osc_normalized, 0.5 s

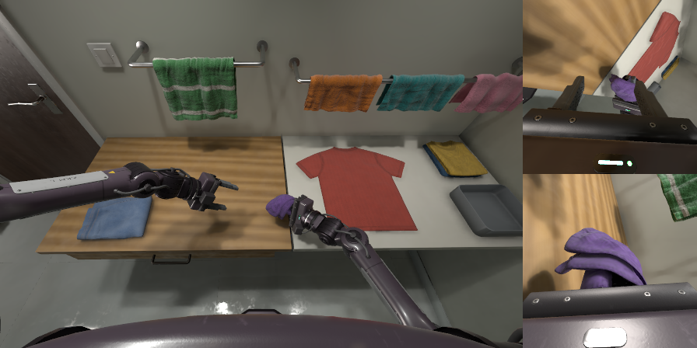R 527 -64 887, 67 70 -25, 45 -12 88, 5. L 508 113 938, 22 -69 -69, 52 -51 68, 72. Base. Head 0 52. Camera 130 1 1553, 61 0 -79, 0 -100 0

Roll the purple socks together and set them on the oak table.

[0.042, -0.026, -0.095, -0.385, -0.179, 0.086, 0.87, 0.058, -0.158, -0.028, 0.185, 0.216, -0.016, -0.37, 0.000, 0.000, 0.000, 0.000, 0.000]
